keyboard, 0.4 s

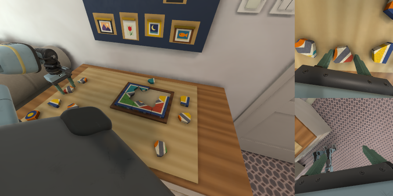R 489 145 -210, 0 100 0, 73 0 -68, 110. L -485 449 520, 0 100 1, -46 1 -89, 63. Base. Head 43 46. Camera 478, 0 71 70, 100 0 0

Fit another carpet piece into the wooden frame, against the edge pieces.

L> f1 x6
